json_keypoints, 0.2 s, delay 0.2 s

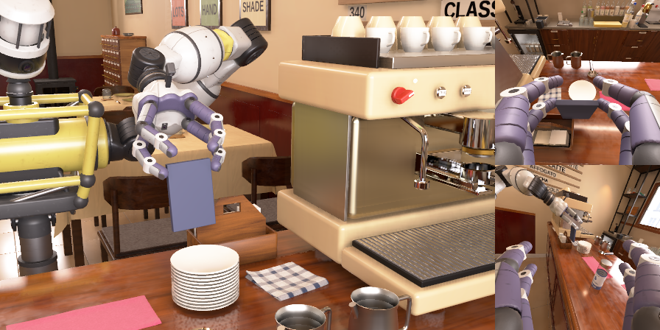R 633 -213 271, 34 94 -7, 92 -32 23, 202, tips 29 -117 235, 29 116 235, -29 116 235, -29 -116 235. L 806 325 266, 87 6 -49, 7 -100 -1, 66, tips 29 47 234, 29 -45 234, -29 -61 234, -29 60 235. Camera 1901 7 539, -90 37 -25, 38 92 0
{"right": {"points": [592.2, -325.1, 278.9, 531.5, -177.2, 245.5, 735.3, -248.2, 296.0], "thumb": [29.5, -116.6, 234.6], "index": [29.5, 116.4, 234.7], "middle": [-29.5, 116.4, 234.7], "ring": [-29.5, -116.4, 234.7]}, "left": {"points": [702.0, 316.9, 325.1, 809.3, 281.4, 265.8, 803.5, 367.7, 266.8], "thumb": [29.5, 46.9, 233.7], "index": [29.5, -45.2, 233.7], "middle": [-29.5, -61.2, 234.2], "ring": [-29.5, 60.0, 234.5]}}

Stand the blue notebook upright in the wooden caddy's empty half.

{"right": {"points": [592.3, -325.6, 279.1, 531.5, -177.7, 245.5, 735.4, -248.6, 296.0], "index": [29.5, 116.3, 234.7], "middle": [-29.5, 116.3, 234.7], "ring": [-29.5, -116.3, 234.7]}, "left": {"points": [697.7, 385.4, 324.9, 804.4, 346.3, 266.9, 801.1, 432.9, 267.3], "thumb": [29.5, 46.8, 233.7], "index": [29.5, -45.0, 233.8], "middle": [-29.5, -53.5, 234.2], "ring": [-29.5, 51.1, 233.5]}}
